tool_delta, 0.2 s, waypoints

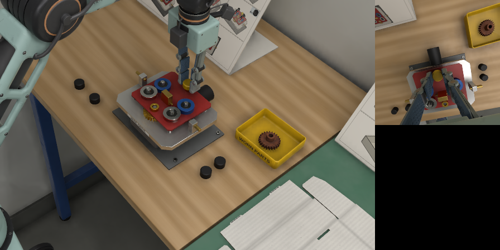R 54 826 858, 1 100 1, 67 0 -74, 26. Base. Camera 939, 4 75 66, 100 -6 0

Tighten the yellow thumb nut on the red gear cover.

R499501501500499558490 B500500500
